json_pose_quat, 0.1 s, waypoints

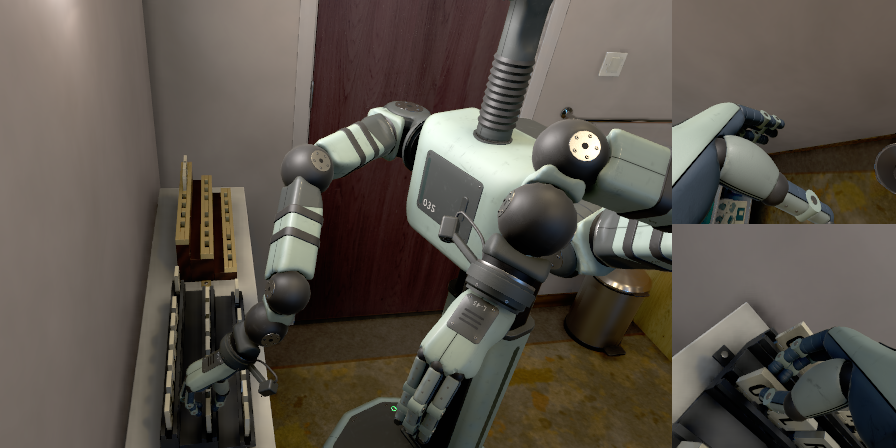R 592 5 87, 0 -1 -100, 94 -35 1, 14, tips 13 27 104, 20 53 105, 6 53 105, -8 34 55. L 461 343 433, 0 0 -100, -96 -29 0, 81, tips 13 10 103, 18 -89 104, 3 -89 105, -11 -90 102. Base. Camera 767 573 862, -48 -68 -55, -85 52 10
{"right": {"position": [0.592, 0.005, 0.087], "rotation": [0.004, 0.820, 0.572, -0.001], "gripper": 0.014, "thumb": [0.013, 0.027, 0.104], "index": [0.020, 0.053, 0.105], "middle": [0.006, 0.053, 0.105], "ring": [-0.008, 0.034, 0.055]}, "left": {"position": [0.461, 0.343, 0.433], "rotation": [0.001, 0.803, -0.596, 0.001], "gripper": 0.081, "thumb": [0.013, 0.010, 0.103], "index": [0.018, -0.089, 0.104], "middle": [0.003, -0.089, 0.105], "ring": [-0.011, -0.090, 0.102]}, "base": [0.000, 0.000, 0.000]}

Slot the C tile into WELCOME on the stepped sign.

{"right": {"position": [0.593, 0.005, 0.084], "rotation": [0.003, 0.824, 0.566, -0.003], "gripper": 0.011, "index": [0.020, 0.052, 0.105], "middle": [0.006, 0.052, 0.105]}, "left": {"rotation": [0.001, 0.800, -0.600, 0.000]}}
